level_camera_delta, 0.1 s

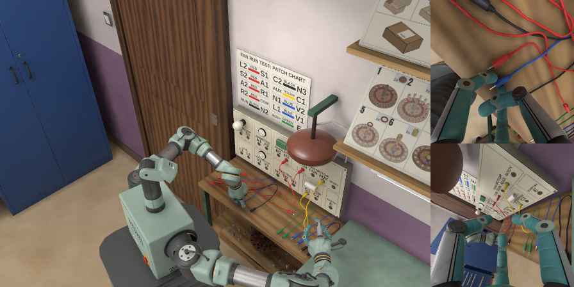R 308 1341 1104, 5 0 100, 0 100 0, 39, tips 0 -28 146, 24 14 146, -24 14 147. L 26 1533 1429, 20 96 17, 72 -26 64, 28, tips 0 -28 103, 17 -9 147, -16 -9 147. Base. Camera 1551, -4 63 78, 100 7 0

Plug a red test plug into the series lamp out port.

R500500501500500500501t500500500i500500500m500499499 L500503501500500500498t500500500i495501500m504501500 B500500500
